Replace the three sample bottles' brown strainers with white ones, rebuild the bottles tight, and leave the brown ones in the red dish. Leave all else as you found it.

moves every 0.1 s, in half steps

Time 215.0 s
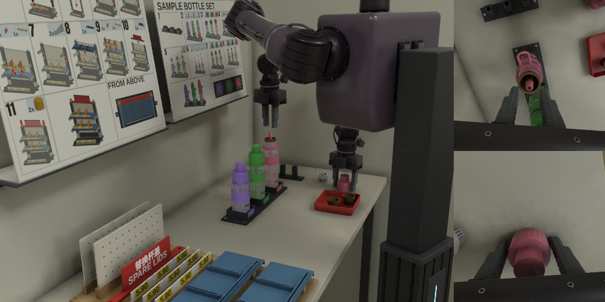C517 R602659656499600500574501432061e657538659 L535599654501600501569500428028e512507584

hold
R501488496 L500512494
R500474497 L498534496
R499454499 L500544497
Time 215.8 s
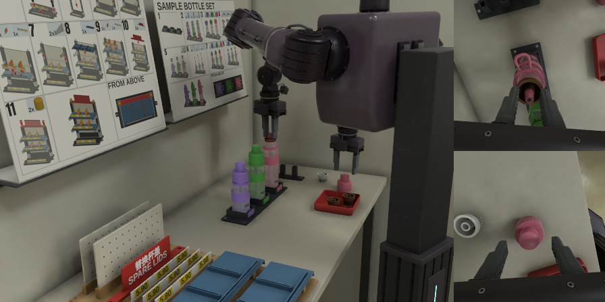C517 R602642656499600500574501432061e665532656 L535609654501600501569500428028e511513585

R500482497
hold
hold
hold
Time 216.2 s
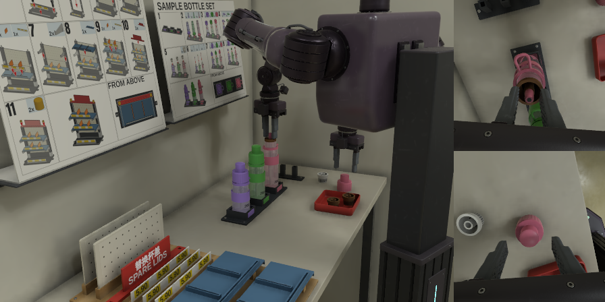C517 R602641656499600500574501432061e666531656 L535609654501600501569500428028e511513585

hold
hold
R497498494
hold
R498498496
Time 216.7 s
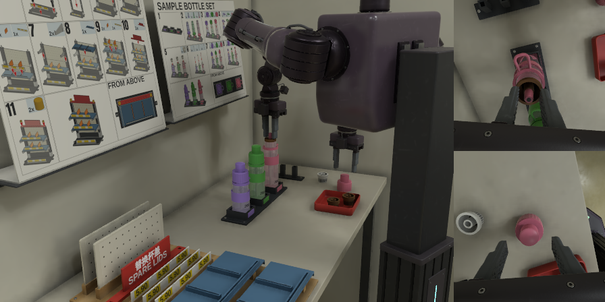C517 R602641656499600500574501432061e665531656 L535609654501600501569500428028e511513585

hold
hold
L500498494500500500481
hold
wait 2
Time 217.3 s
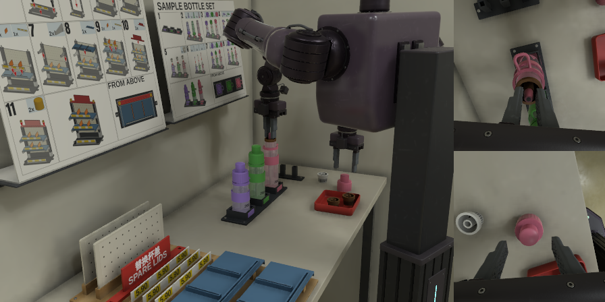C517 R602641655499600500574501432061e665531656 L535609654501600501569500428012e511513585

hold
hold
L500496497
L501482496500500500497
L501464496
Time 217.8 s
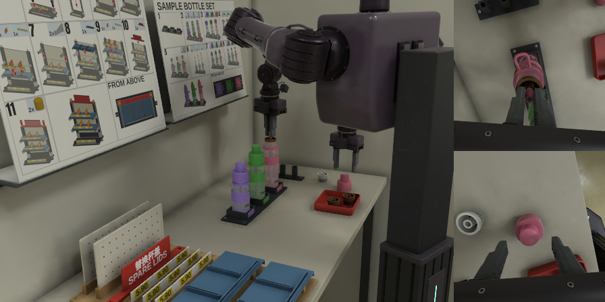C517 R602641656499600500574501432061e665531656 L535606654502600501569500428011e511512585

L500442497
L498424496
L500416494e514454491
L501414496e520452491
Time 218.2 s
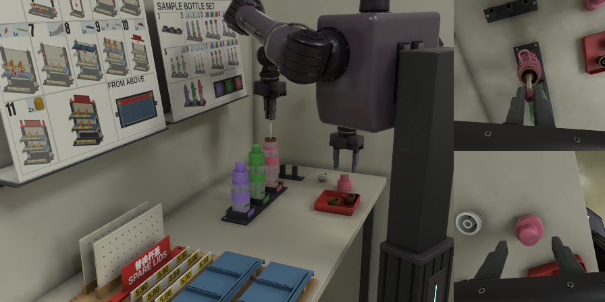C517 R602641655499600500574501432061e665531656 L535590654501600501569500428011e512504583

L501416496e525450491
L501416496e529446489
L500416497e535446486
L500416497e538452486
